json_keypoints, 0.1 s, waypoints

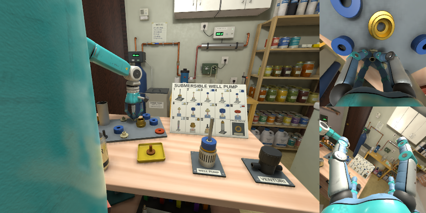R 370 15 599, 31 95 -7, 91 -32 -25, 126, tips 0 -73 123, 72 0 123, 0 72 123, -72 0 123. L 331 694 39, -2 1 -100, -39 -92 0, 10, tips 0 11 123, 12 0 123, 0 -12 123, -11 0 123. Base. Head 60 19. Camera 124 81 309, 48 82 -33, 86 -51 0
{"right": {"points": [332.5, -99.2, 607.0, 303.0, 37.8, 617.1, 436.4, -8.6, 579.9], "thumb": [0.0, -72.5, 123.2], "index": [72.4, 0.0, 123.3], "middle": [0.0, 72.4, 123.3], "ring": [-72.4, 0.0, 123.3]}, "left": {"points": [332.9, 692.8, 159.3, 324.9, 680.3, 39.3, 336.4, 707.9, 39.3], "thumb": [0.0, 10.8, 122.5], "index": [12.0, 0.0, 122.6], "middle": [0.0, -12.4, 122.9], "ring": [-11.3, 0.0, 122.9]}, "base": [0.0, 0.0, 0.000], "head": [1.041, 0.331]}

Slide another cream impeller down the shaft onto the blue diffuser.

{"right": {"points": [332.4, -99.4, 607.0, 302.9, 37.6, 617.1, 436.4, -8.9, 580.0]}, "left": {"points": [342.3, 650.1, 214.0, 336.8, 641.2, 94.0, 344.6, 659.7, 94.0], "thumb": [0.0, 0.1, 116.6], "index": [-4.0, 0.0, 113.4], "middle": [0.0, 4.4, 113.5], "ring": [5.5, 0.0, 113.1]}, "base": [0.0, 0.0, 0.001], "head": [1.032, 0.329]}
